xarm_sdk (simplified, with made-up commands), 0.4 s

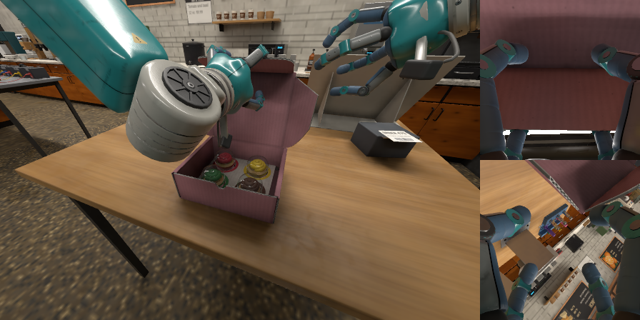R 508 -130 1120, 59 64 -49, 46 24 86, 70, tips 0 -42 123, 42 0 123, 0 42 123, -42 0 123. L 510 32 1102, 97 -24 2, 18 68 -71, 76, tips 0 44 123, 44 0 123, 0 -45 123, -45 0 123. Base. Head 5 36. Camera 163 8 1150, 81 7 -58, 9 -100 0
right.set_servo_cartesian([508.4, -130.4, 1120.1, 119.7, -8.8, 132.5])
right.set_gripper_position(473)
right.move_thumb(0.0, -41.9, 122.9)
right.move_index(41.9, 0.0, 122.9)
right.move_middle(0.0, 41.6, 123.5)
right.move_ring(-42.0, 0.0, 123.3)
left.set_servo_cartesian([510.4, 32.5, 1101.6, -88.1, 44.7, -102.3])
left.set_gripper_position(509)
left.move_thumb(0.0, 44.1, 122.9)
left.move_index(44.3, 0.0, 123.0)
left.move_middle(0.0, -44.8, 122.8)
left.move_ring(-45.4, 0.0, 122.6)
base.move(0.0, 0.0, 0.0)
head.move(5.1, 35.5)

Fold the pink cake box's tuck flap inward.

right.set_servo_cartesian([508.6, -130.4, 1120.3, 119.7, -8.9, 132.6])
right.move_thumb(0.0, -41.3, 123.2)
right.move_middle(0.0, 41.9, 123.5)
right.move_ring(-42.6, 0.0, 123.3)
left.set_servo_cartesian([504.1, 35.7, 1092.2, -90.3, 45.2, -103.8])
left.set_gripper_position(485)
left.move_thumb(0.0, 44.2, 122.9)
left.move_index(44.2, 0.0, 123.2)
left.move_middle(0.0, -40.9, 123.6)
left.move_ring(-39.9, 0.0, 123.4)
